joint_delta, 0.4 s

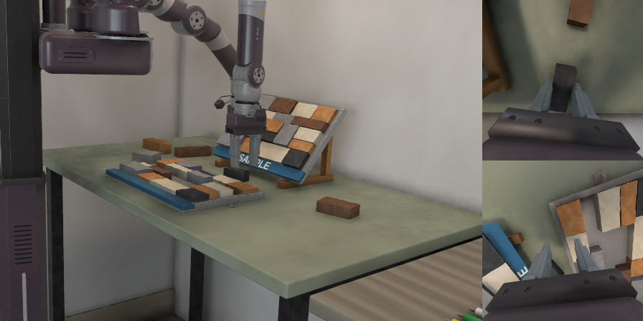R joints -12 60 16 104 -8 1 -78, 393 -121 80, 0 0 -100, -99 -14 0, 45. L joints 14 89 10 36 0 45 -10, 569 319 39, -1 0 -100, -8 100 0, 38. Torso joints 905. Base. Camera -234 -1478 413, 40 89 -22, 91 -40 5

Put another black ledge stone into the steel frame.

R500498503500499499501500 L507411549573505464484489 B500500500
